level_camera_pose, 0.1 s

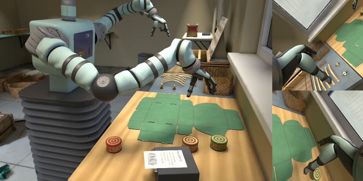R 243 315 792, 1 100 0, 96 -1 27, 81, tips 13 -10 103, 18 89 104, 3 90 105. L 137 145 1288, 0 100 0, -97 0 25, 60, tips 13 11 103, 13 -88 104, 5 -36 63. Base. Camera 1279, -1 35 94, 100 2 0
R561579448501600500596499527081t500500500i500500500m500500500 L534536572500600500403500525060t500500500i500500500m500500500 B500500500

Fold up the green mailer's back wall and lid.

Li500499500m500500501
